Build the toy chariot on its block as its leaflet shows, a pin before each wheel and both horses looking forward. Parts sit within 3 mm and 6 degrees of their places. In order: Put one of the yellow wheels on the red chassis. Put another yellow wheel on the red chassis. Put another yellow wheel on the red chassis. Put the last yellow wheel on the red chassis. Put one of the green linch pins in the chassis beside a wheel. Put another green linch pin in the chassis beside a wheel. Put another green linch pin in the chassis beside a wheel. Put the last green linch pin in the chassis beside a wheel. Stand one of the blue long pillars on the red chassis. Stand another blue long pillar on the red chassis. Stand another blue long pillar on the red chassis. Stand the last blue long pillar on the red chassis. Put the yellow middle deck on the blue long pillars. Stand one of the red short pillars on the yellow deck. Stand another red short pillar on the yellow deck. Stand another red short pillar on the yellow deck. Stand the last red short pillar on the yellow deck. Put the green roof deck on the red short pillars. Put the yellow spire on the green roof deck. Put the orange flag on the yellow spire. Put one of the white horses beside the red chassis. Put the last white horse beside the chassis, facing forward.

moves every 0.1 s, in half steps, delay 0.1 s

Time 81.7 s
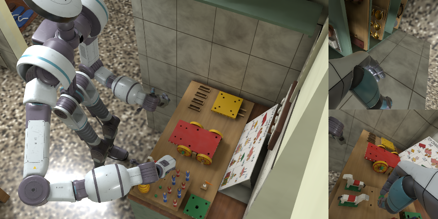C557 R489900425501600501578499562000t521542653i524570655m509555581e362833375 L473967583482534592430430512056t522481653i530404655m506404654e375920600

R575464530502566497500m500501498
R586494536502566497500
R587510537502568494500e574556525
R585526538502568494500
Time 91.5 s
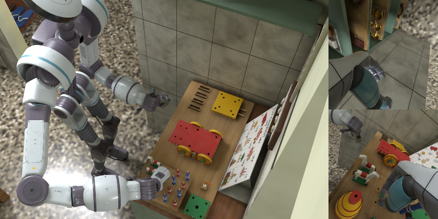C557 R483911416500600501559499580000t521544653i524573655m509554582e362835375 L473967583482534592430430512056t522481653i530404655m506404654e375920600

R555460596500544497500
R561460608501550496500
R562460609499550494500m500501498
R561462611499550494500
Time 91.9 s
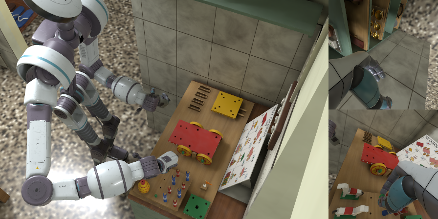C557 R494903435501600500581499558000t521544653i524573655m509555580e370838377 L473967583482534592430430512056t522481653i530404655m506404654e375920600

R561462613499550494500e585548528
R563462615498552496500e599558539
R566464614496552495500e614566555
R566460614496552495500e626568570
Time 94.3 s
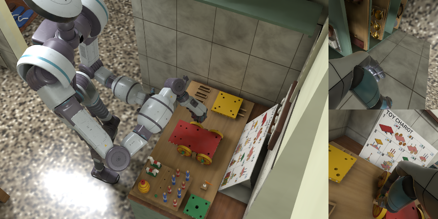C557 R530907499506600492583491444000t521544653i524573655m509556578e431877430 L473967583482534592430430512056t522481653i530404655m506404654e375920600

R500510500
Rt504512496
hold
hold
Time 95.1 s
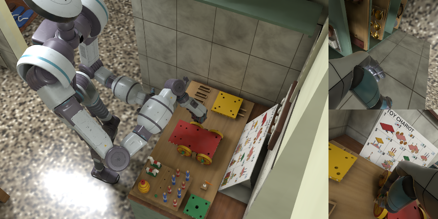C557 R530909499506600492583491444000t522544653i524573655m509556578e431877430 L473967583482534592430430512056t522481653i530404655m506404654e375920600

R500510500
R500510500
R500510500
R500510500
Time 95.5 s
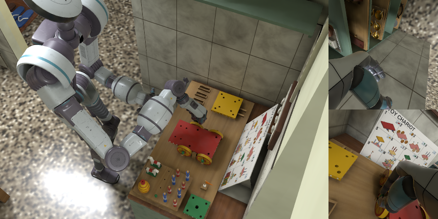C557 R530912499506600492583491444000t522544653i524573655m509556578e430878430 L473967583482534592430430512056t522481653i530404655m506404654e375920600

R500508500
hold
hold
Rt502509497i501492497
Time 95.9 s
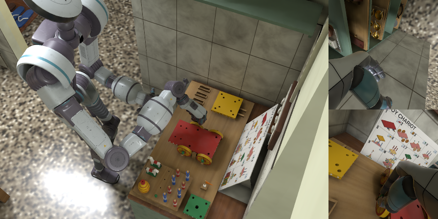C557 R530913499506600492583491444000t522544653i524573655m509556578e430879430 L473967583482534592430430512056t522481653i530404655m506404654e375920600

Rt501503499i501497499
Rt500499500i500501500
hold
Ri499501500
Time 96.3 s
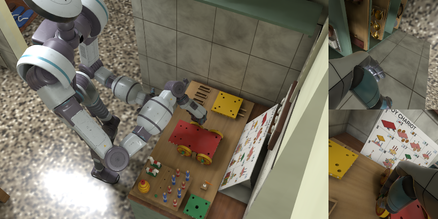C557 R530913499506600492583491444002t521543653i524574655m509556578e430879430 L473967583482534592430430512056t522481653i530404655m506404654e375920600

Rt501499500
Rt501497500i500503500
Rt500494500i499505500m500498503
Rm500499505
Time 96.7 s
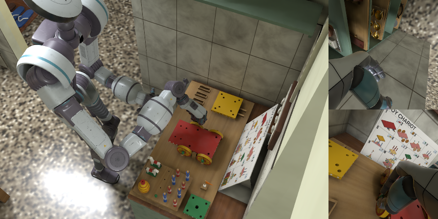C557 R530913499506600492583491444006t522540653i524577655m509555579e430879430 L473967583482534592430430512056t522481653i530404655m506404654e375920600

Ri500502500m500499510
R500498500
R499482502
R497464500500498500500m500500503e512482491
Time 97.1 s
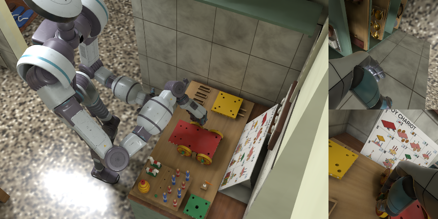C557 R530912499506600492583491444010t521537653i524580655m509554588e430878430 L473967583482534592430430512056t522481653i530404655m506404654e375920600

R492446494499488502500m500500503
R484440478500478503500t500499500i499501500
R469444448500468503500m500500503
R454458419502462504500e428454391
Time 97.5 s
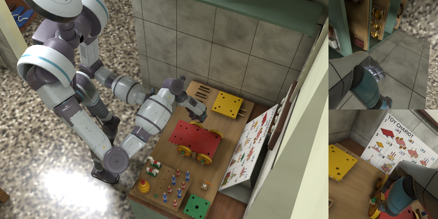C557 R528902497506600492588491453010t521536653i523580655m509554591e430874426 L473967583482534592430430512056t522481653i530404655m506404654e375920600

R441478396502456504500e397448372
R437490385502452504500e375440370
R435502381504450505500m500501500e362436381
R437504383504450505500e361424392
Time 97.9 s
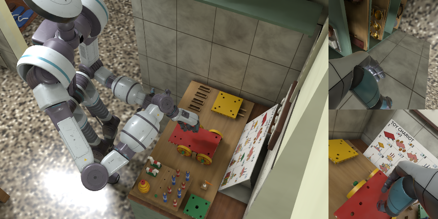C557 R516898476506600494598493483011t521536653i523581655m509554593e412864402 L473967583482534592430430512056t522481653i530404655m506404654e375920600

R437508383504450505500
R437510383502450504500
R436506380502452504500
R435508381504452505500
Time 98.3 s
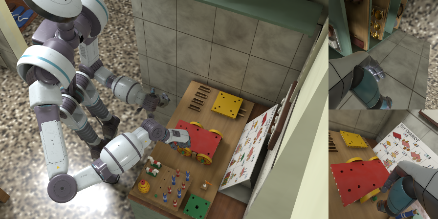C557 R502900450504600495597497522011t521536653i523581655m509555593e379844380 L473967583482534592430430512056t522481653i530404655m506404654e375920600

R438508384504452505500
R441508386505452504500
R441508386504454505500
R441512386504454505500
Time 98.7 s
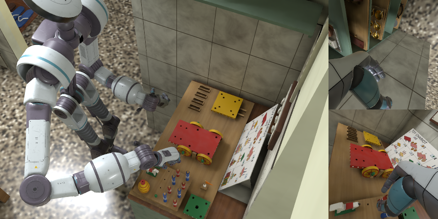C557 R489901428503600498585499553011t521536653i523581655m509555593e362830374 L473967583482534592430430512056t522481653i530404655m506404654e375920600

R442522389502452504500
R443532390502452504500
R453546410501458506500
R468558437501464506500e513514503
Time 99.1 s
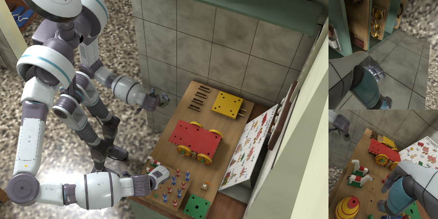C557 R478907407502600499563499578011t521536653i523581655m509555593e355827374 L473967583482534592430430512056t522481653i530404655m506404654e375920600

R483554467502478504500
R495536486500490503500
R497518498
hold
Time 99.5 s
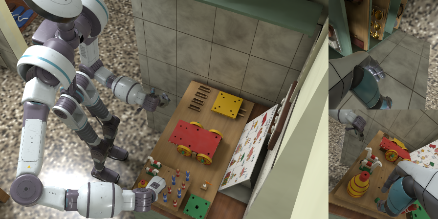C557 R476915403500600500554500584011t521536653i523581655m509555593e358830374 L473967583482534592430430512056t522481653i530404655m506404654e375920600

hold
hold
R502516501
R502530501500502500500
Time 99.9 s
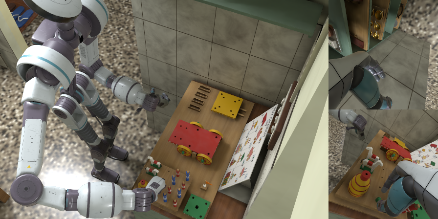C557 R476915402500600500555500584011t521536653i523581655m509555593e358830374 L473967583482534592430430512056t522481653i530404655m506404654e375920600

R500532500
R500518500t500501500i500498500
R500508500t500504500i501495500
Ri501495500
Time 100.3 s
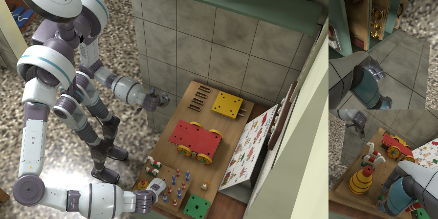C557 R476920403500600500555500583009t521537653i523579655m509555593e358832375 L473967583482534592430430512056t522481653i530404655m506404654e375920600

Rt500504500i501494500
Rt500504500i500494500
Ri501494500
Rt500504500i501494500
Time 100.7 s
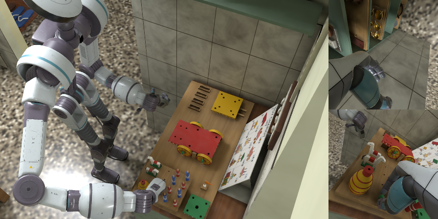C557 R476920403500600500555500583002t521541653i524573656m509555593e358832375 L473967583482534592430430512056t522481653i530404655m506404654e375920600

Rt500502499i501496498
Rt501507498i501492497m500500497
Rt502511496i502488495m500499496
Rt502512496
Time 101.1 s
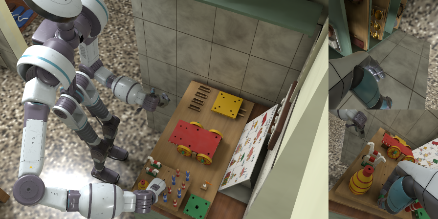C557 R476920403500600500555500583000t521542653i524571655m509554590e358832375 L473967583482534592430430512056t522481653i530404655m506404654e375920600

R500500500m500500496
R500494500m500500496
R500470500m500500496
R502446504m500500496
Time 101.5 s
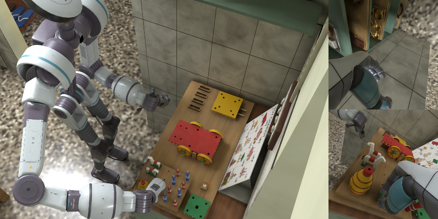C557 R476918403500600500555500583000t521542652i525571655m509554586e358831375 L473967583482534592430430512056t522481653i530404655m506404654e375920600

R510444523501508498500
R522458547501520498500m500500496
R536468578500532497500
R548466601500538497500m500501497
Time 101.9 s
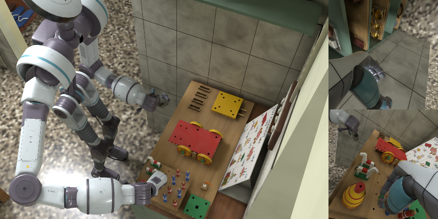C557 R480909411501600500565500576000t522548651i526564652m509554581e357829374 L473967583482534592430430512056t522481653i530404655m506404654e375920600

R553468612500542497500t500505499m500501498e530504500
R554470613500544497500t499493503i498507503m500500509
R546476594499536494500t499496503i499504503m500499513
R524488551t499500502i499501502
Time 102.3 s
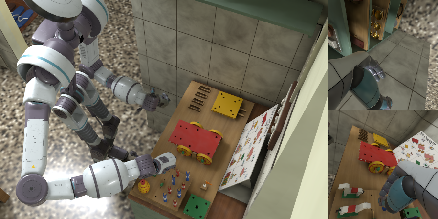C557 R490903433501600499584499554000t521544653i524569655m509554588e365831375 L473967583482534592430430512056t522481653i530404655m506404654e375920600

R507496513500506497500t500505500i501495500
Rt500507500
Rt501504499i501496499
Rt501508497i501491497m500500498
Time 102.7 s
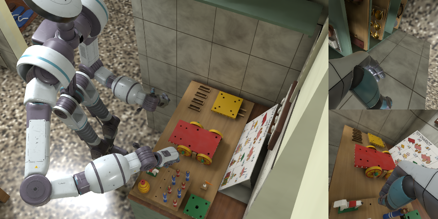C557 R491902434503600499586499552000t521549654i525566655m509554592e365832375 L473967583482534592430430512056t522481653i530404655m506404654e375920600

Rt501505498i501494498m500499496
Rt500504499i500496499
R500494500m500500496
R500484500
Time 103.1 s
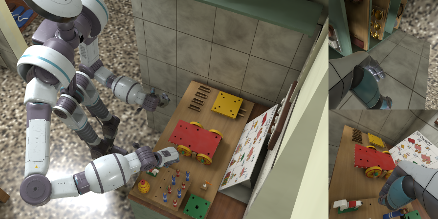C557 R491902434503600499586499552000t521549653i525565655m509553589e365832375 L473967583482534592430430512056t522481653i530404655m506404654e375920600

R500482500i501496499m500501497
Rt501503499i501498499m500501499
Rm500500501
Rt500503499i500499500
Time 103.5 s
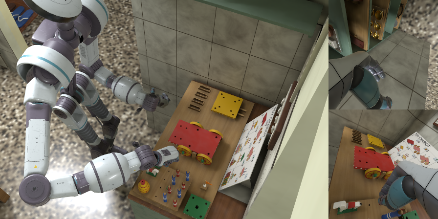C557 R491900434503600499586499552000t521547654i526563655m509554586e365831375 L473967583482534592430430512056t522481653i530404655m506404654e375920600

Rt500503499i500502500m500500503
Rm500500503
Rm500500503
hold
Rt499500500i499508502m500500501
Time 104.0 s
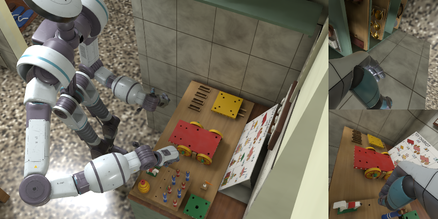C557 R491900434503600499586499552000t521547654i526563655m509554590e365831375 L473967583482534592430430512056t522481653i530404655m506404654e375920600

Rt499484503i497520504m500500501
Rt499465503i496546503m500500502
Rt502455501i497557498
Rt502459497i499540496m500500502
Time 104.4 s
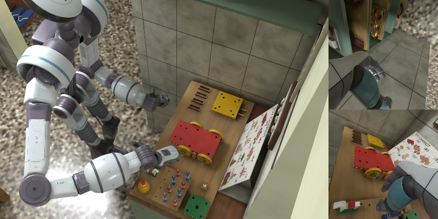C557 R491900434503600499586499552044t520515657i522606658m509554592e365831375 L473967583482534592430430512056t522481653i530404655m506404654e375920600

Rt501470494i500521495
Ri500510497
hold
Rt500498500
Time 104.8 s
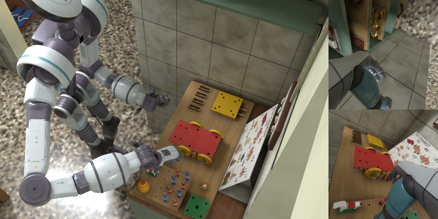C557 R491900434503600499586499552085t521486651i522629653m509554593e365831375 L473967583482534592430430512056t522481653i530404655m506404654e375920600

hold
hold
R503500490501510493500
R507498478499520484500
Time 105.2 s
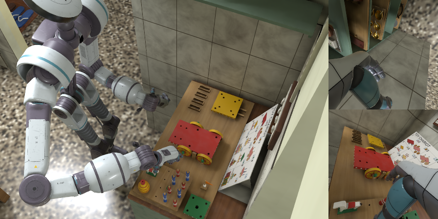C557 R491900434503600499586498551085t522486652i522630653m509554593e365831375 L473967583482534592430430512056t522481653i530404655m506404654e375920600

R510496467500532474500
R513496464500538467500
R511498463500542464500
R511498466500542464500
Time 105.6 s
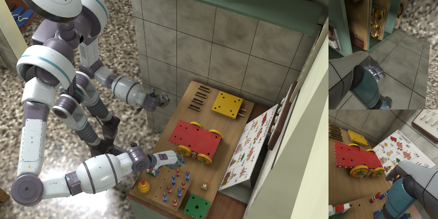C557 R494899427520598496594482530085t522486652i522630653m509554593e358830374 L473967583482534592430430512056t522481653i530404655m506404654e375920600

R513498467499540466500
R516498467497542465500
R517498465498544463500
R517498462498546460500
